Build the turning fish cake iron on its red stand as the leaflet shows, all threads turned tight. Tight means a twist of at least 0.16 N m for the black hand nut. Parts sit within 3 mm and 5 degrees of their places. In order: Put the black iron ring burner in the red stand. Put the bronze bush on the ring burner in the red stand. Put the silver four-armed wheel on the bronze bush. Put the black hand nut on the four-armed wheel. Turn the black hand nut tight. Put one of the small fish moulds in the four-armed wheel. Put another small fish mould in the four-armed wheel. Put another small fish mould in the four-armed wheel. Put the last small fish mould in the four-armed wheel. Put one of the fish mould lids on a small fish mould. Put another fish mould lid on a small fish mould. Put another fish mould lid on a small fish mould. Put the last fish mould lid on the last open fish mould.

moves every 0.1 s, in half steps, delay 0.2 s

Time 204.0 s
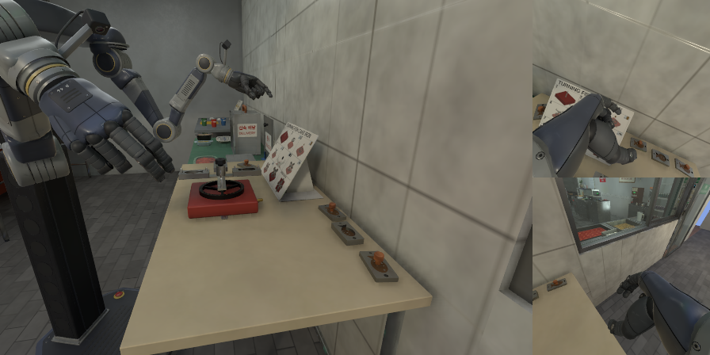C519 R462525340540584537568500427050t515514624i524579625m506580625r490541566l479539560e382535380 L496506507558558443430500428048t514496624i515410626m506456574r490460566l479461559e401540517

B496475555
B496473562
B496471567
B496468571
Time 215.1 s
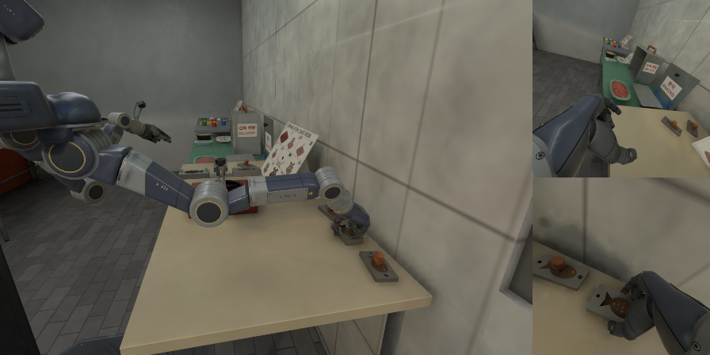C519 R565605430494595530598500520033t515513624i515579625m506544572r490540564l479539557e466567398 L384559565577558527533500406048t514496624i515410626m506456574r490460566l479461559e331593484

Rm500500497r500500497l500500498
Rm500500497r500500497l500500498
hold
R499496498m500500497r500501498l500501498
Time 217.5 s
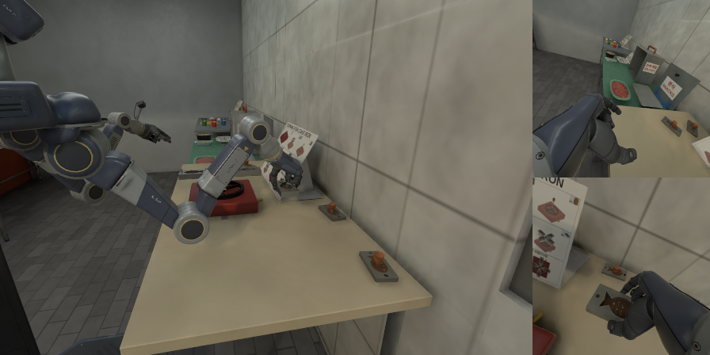C519 R515573448494596529598501519033t516513624i515578625m506545563r490543556l478542551e450585406 L384559565577558527533500406048t514496624i515410626m506456574r490460566l479461559e331593484

R410470532
R412470531e494498522
R429474526e524488481
R450480518e559472428
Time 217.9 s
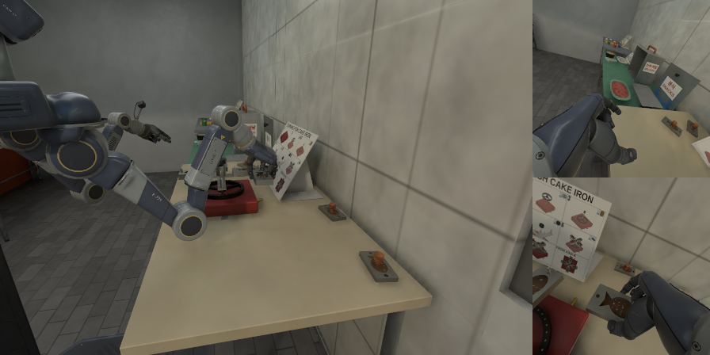C519 R496567455494596529598501519033t516513624i515578625m506545563r490543556l478542551e447586411 L383559565577558527533500406048t514496624i515410626m506456574r490460566l479461559e331593484

R462490511499500503500e569460413
R463494508e555458432
R456490512e549450450
R439484522e554430458
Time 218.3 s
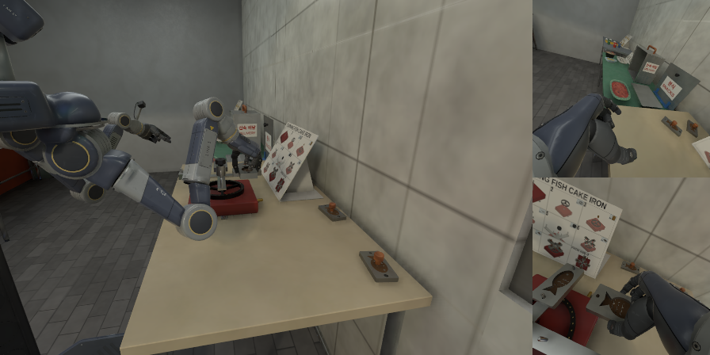C519 R485564459494596528598501518033t516513624i515578625m506545563r490543556l478542551e456581401 L384559565577558527533500406048t514496624i515410626m506456574r490460566l479461559e331593484

R425482526499500503500e556414474
R420488526e548412490
R430496523e533426504
R453508514e517452501
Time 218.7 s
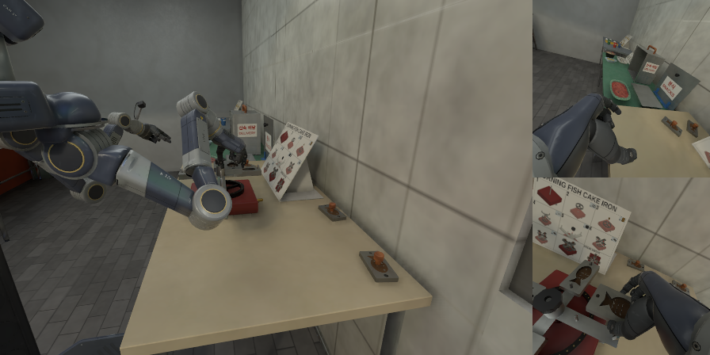C519 R471561464493596528598502518033t516513624i515578625m506545563r490543556l478542551e467567392 L383559565577558527533500406048t514496624i515410626m506456574r490460566l479461559e331593484

R476516507e510474489
R491514501e505486488
R497506499e504490491
R499500498e501494497
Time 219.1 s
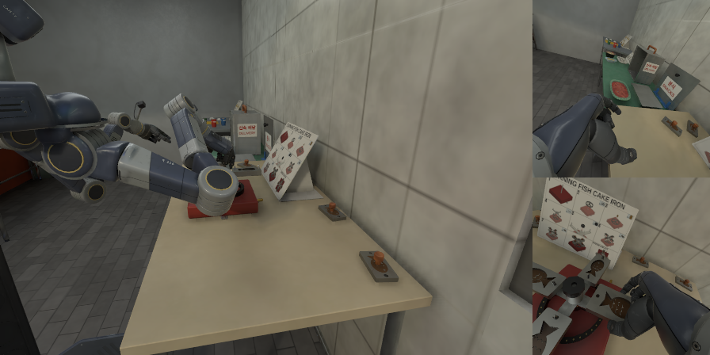C519 R463564467492596528598502519033t516513624i515578625m506545563r490543556l478542551e472556391 L383559566577558527533500406048t514496624i515410626m506456574r490460566l479461559e331593484

Re500496500
hold
hold
hold
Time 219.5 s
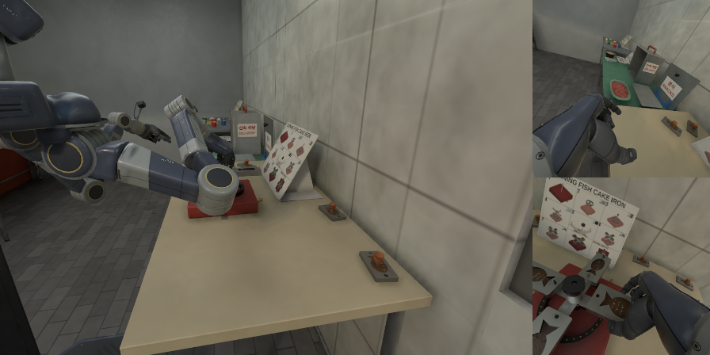C519 R463565467492596528598503519033t516513624i515578625m506545563r490543556l478542551e472555389 L383559565577558527533500406048t514496624i515410626m506456574r490460566l479461559e331593484

R499498498500502500500
hold
R499498498500500500500
R498498497
hold
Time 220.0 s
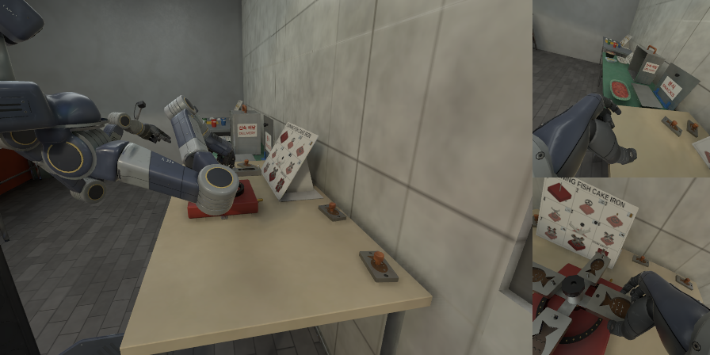C519 R463565467492596528598503518033t516513624i515578625m506545563r490543556l478542551e472555389 L383559565577558527533500406048t514496624i515410626m506456574r490460566l479461559e331593484

hold
hold
R497500499501500497500
R497506499499500494500e504488495
R497508499e507482491
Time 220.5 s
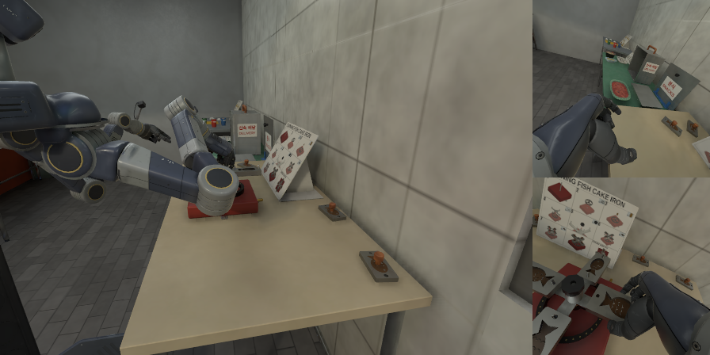C519 R463565467492596528598503518033t516513624i515578625m506545563r490543556l478542551e472555389 L383559565577558527533500406048t514496624i515410626m506456574r490460566l479461559e331593484

R499508498e506484490
R499508498e502490492
R498508497e503488489
R496508498e502488492
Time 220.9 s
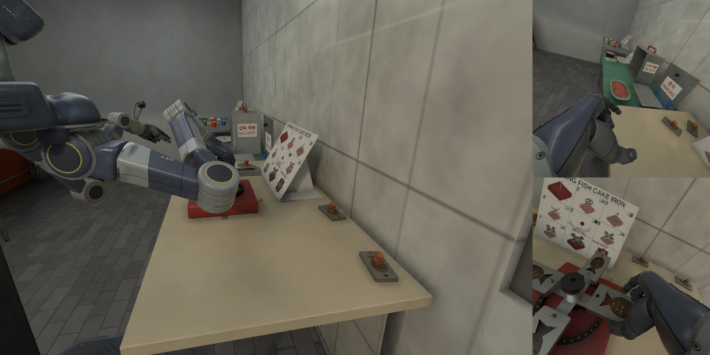C519 R463567467495596527598500518033t516513624i515578625m506545563r490543556l478542551e473552387 L383559565577558527533500406048t514496624i515410626m506456574r490460566l479461559e331594485

R499508498e504484491
R499506498e504484491
R499506498e501488495
R497508499e501488495
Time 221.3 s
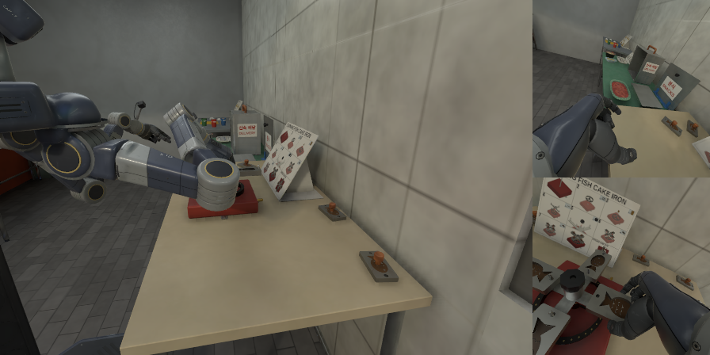C519 R463570467495596527598500518033t516513624i515578625m506545563r490543556l478542551e474550385 L383559565577558527533500406048t514496624i515410626m506456574r490460566l479461559e331594485

R498508497e502486492
R498508497e500494496
R499508498e499500498
R499508498e499502498
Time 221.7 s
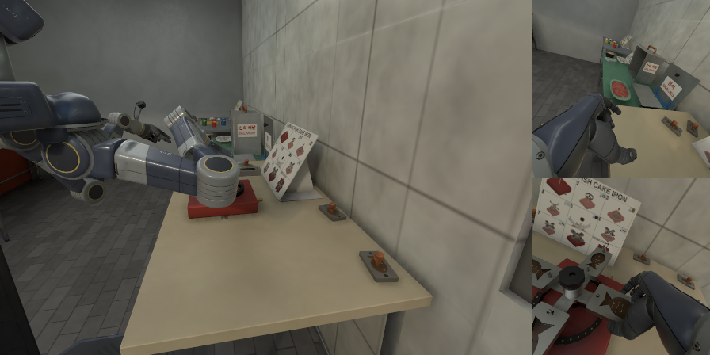C519 R463572467495596527598500518033t516513624i515578625m506545563r490543556l478542551e474547383 L383559565577558527533500406048t514496624i515410626m506456574r490460566l479461559e331593484

R499508498
R497508499
R497508499
hold
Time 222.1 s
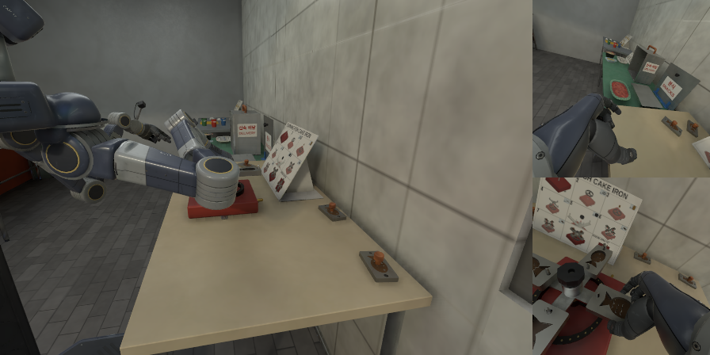C519 R463574467495596527598500518033t516513624i515578625m506545563r490543556l478542551e474548382 L383559565577558527533500406048t514496624i515410626m506456574r490460566l479461559e331593484

R498500497
hold
hold
R499496498502500499500t501517498i501483497
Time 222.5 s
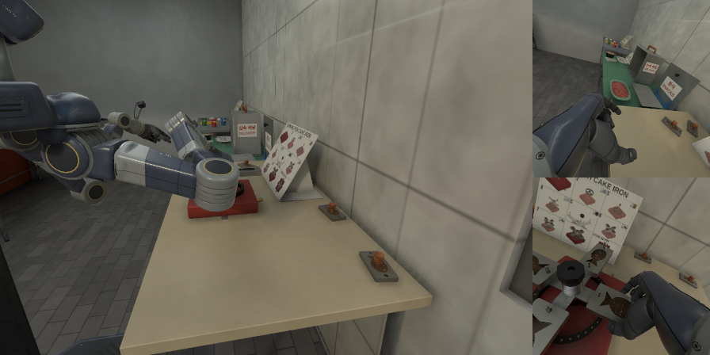C519 R463576467495596527598500518033t516513624i515578625m506545563r490543556l478542551e474549382 L383559565577558527533500406048t514496624i515410626m506456574r490460566l479461559e331593485

R499498498504500500500t500508499i500492499
R498498497507502500500t500499500i500501500
R498496497507500500500t500498500i501502500
Rt500497500i500503500
Rt500497500i500503500
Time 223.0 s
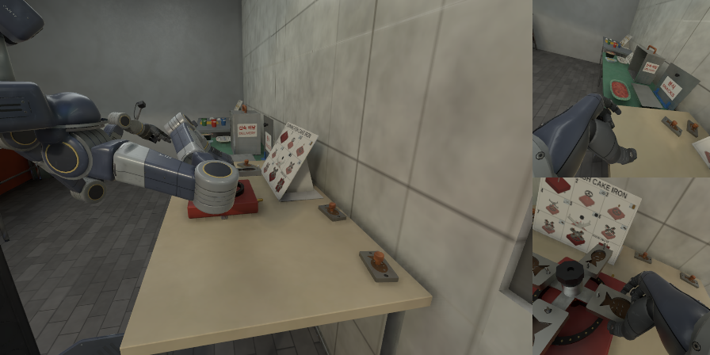C519 R463576467495595530598500517035t516512624i515579625m506545563r490543556l478542551e474550380 L383559565577558527533500406048t514496624i515410626m506456574r490460566l479461559e331593485

Rt500492500i500508500m500499504r500499502l500499501
Rt500494500m500498507r500498506l501498505
Ri500505500m500498507r500499504l500499504
Rm500500506r500497504l501498504
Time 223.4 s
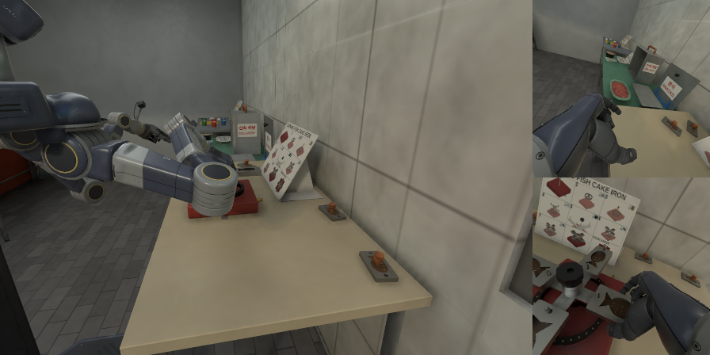C519 R463575467495595531598500518042t515507625i515584625m506544564r490543556l478542551e473550379 L383559565577558527533500406048t514496624i515410626m506456574r490460566l479461559e331593484

R497484499m500501504r500498504l501498503
R499466498t500501500m500501503l501499503
R507444491503502501500e506474499
R517428481508504502500t500502500i500498500m500500501r500501502l500501502e505470481
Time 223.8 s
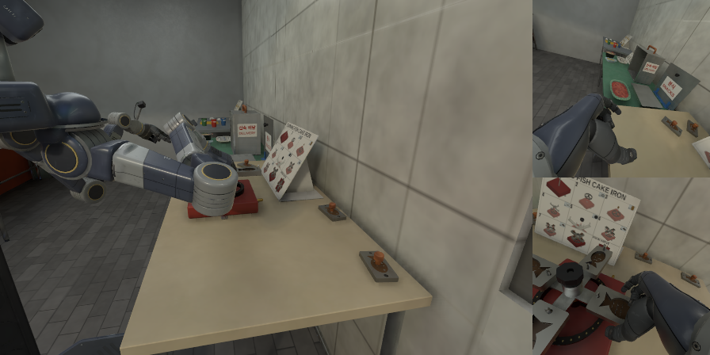C519 R463574467495595531598500518048t516503624i515589625m506543572r490540562l479539557e474550380 L383559565577558527533500406048t514496624i515410626m506456574r490460566l479461559e331593484

R537440460515508502500t500510500i500489500
R556466441523512503500t500512500i500488500l500500501
R568492430525514504500t500511500i500489500r500500501e456558394
R571510428527514503500t500503500i500495500e436570389
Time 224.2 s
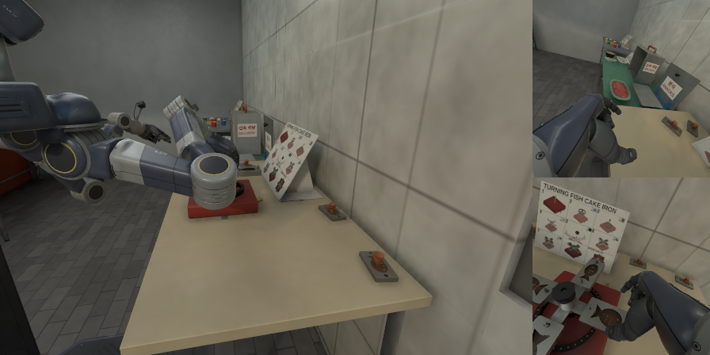C519 R467561463495593537599500515042t516507624i515585626m506544574r490540565l479539559e474546374 L383559566577558527533500406048t514496624i515410626m506456574r490460566l479461559e331594485

R569520429526514501500t500502500e422580404
R568524430526514501500t500502500e412584422
R566524431526516501500t499500500i500498500e409576437
R568524430527516498500t500506499i501492499m500500499r500500499l500500499e406580463
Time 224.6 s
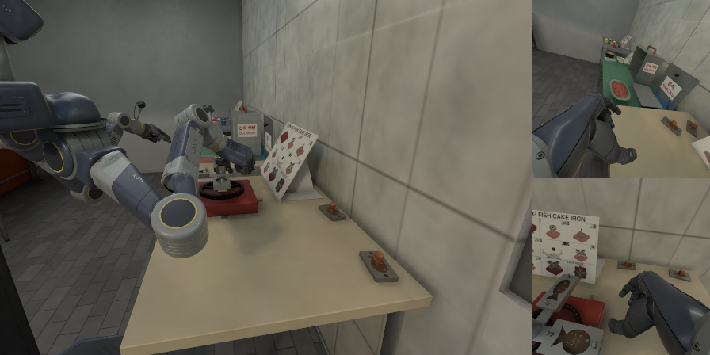C519 R483562448498583555600500504028t516516625i515575626m506544574r490540566l479539560e461561352 L384559565577558527533500406048t514496624i515410626m506456574r490460566l479461559e331593484

R569524431526516496500t500502500i500498500m500500501r500499500l501500500e408596501
R567524432522514498500t500501500i500502500m500500501r500500501e417600537
R567524432520514498500i499504500r500500501e435584555
R567524432517516497500e451566559
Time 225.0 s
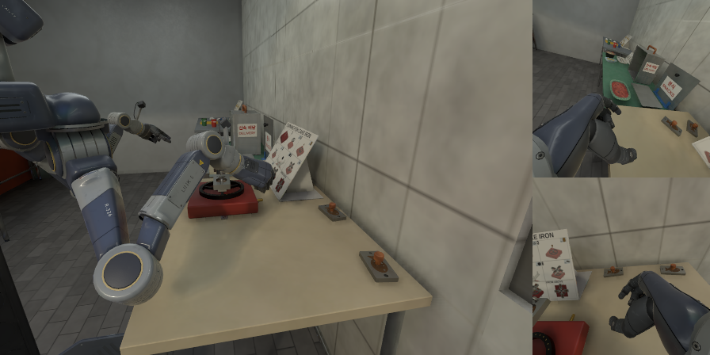C519 R499567434505571570600500493022t515520624i516570625m506543574r490540566l479539559e440579344 L383559565577558527533500406048t514496624i515410626m506456574r490460566l479461559e331593485

R567526432512516497500e469548558
R567524432511516498500e485534553
R567524432508516498500e500522547
R502500496500502500500
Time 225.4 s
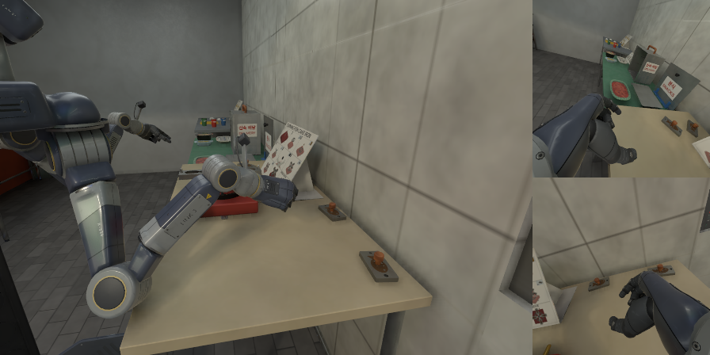C519 R514572419514561578598500482025t515519624i515574625m506543575r490540566l479539560e429594356 L383559565577558527533500406048t514496624i515410626m506456574r490460566l479461559e331593485

hold
R499498498500500500500
hold
hold
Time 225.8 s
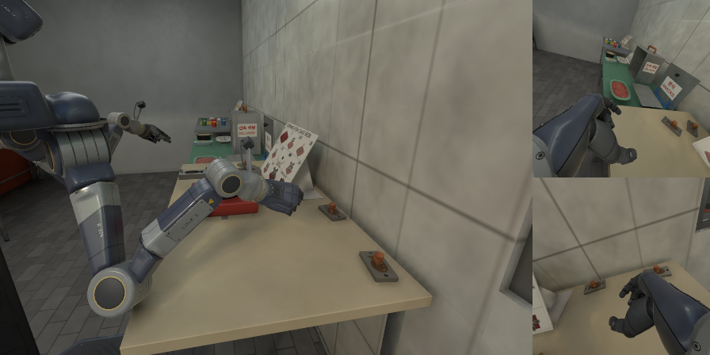C519 R516573418515561578598500481025t515519624i515575625m506543575r490540566l479539560e429594356 L383559565577558527533500406048t514496624i515410626m506456574r490460566l479461559e331593484

R498496501 L499494498
R498484501e501484502 L499482498e500484500
R498466501e501466502 L499468498e500466500
R497452499e502456499 L499456498e500456500
R495450499e503454498 L496454498e501456502
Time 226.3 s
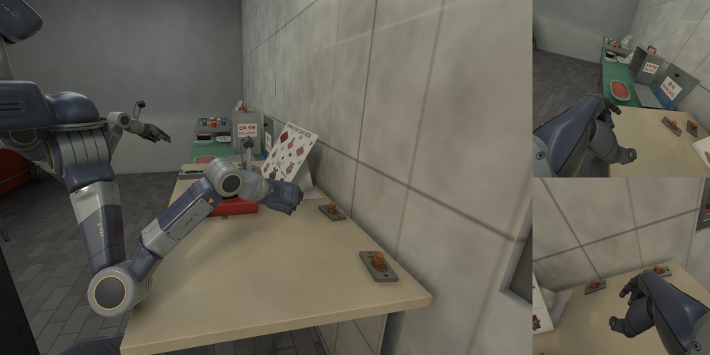C519 R516572418515561578598500481025t515519624i515575625m506543575r490540566l479539560e429593356 L383558566577558527533500406048t514496624i515410626m506456574r490460566l479461559e331592485

R496456500e500458500 L497458499e500458500
R497470499e497468502 L497470499e498468497
hold
hold
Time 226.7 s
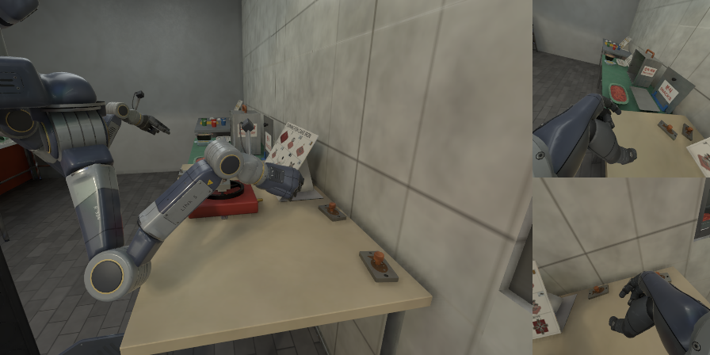C519 R516561418515561578598500481025t515519624i515575625m506543575r490540566l479539560e429584356 L383548565577558527533500406048t514496624i515410626m506456574r490460566l479461559e331583485

hold
hold
hold
R507504489500502500500e500504512
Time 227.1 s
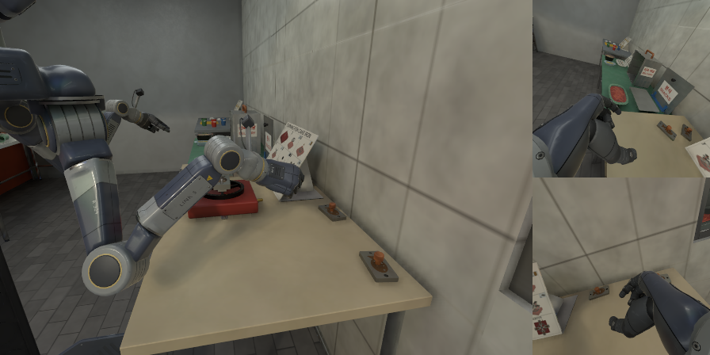C519 R516560418515561578598500481025t515519624i515575625m506543575r490540566l479539560e429582356 L384547565577558527533500406048t514496624i515410626m506456574r490460566l479461559e331581484

R522512478500504500500e500510523
R539522463502508499500e500514535
R550528452502512499500e503514536
R556534446502512499500e505506520
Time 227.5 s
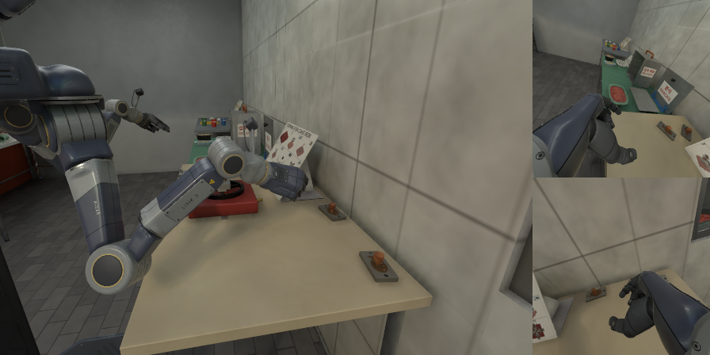C519 R519562415517561578598500479025t515519624i515575625m506543575r490540566l479539560e429583359 L383547565577558527533500406048t514496624i515410626m506456574r490460566l479461559e331581484

R559536442502512499500
R559534439502514499500
R561534438502514499500 L497498499
R560534441502514499500
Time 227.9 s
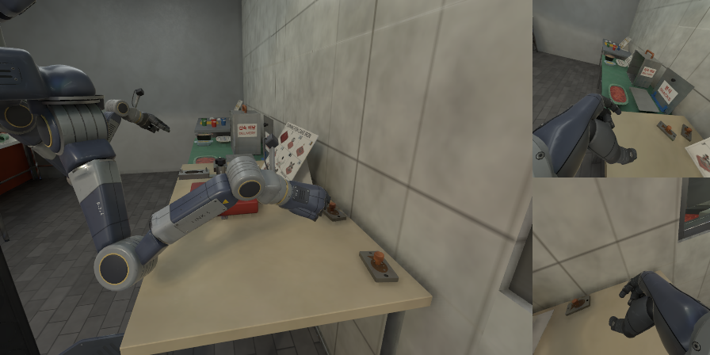C519 R532570403523560577596500471025t515519624i515575625m506543575r490540566l479539560e430584363 L384547565577558527533500406048t514496624i515410626m506456574r490460566l479461559e331581484

R561534443501514497500
R561534443501514497500e522484489
R560534441502516499500e525480487
R557534443502514499500e527480491
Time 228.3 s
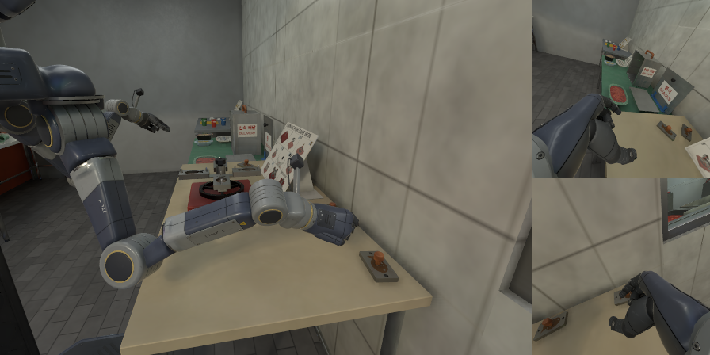C519 R547578390531559575592500461025t515519624i515575625m506543575r490540566l479539560e434582361 L384547565577558527533500406048t514496624i515410626m506456574r490460566l479461559e331581484

R551530449501512497500e526480494
R539520460501510497500
R524512474500508500500
R512508488
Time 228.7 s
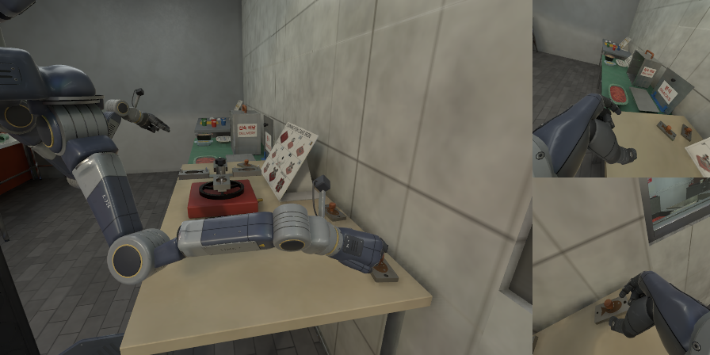C519 R559585378538557572588500453025t515519624i515575625m506543575r490540566l479539560e440577359 L384547565577558527533500406048t514496624i515410626m506456574r490460566l479461559e331581484

R502504496
hold
hold
hold
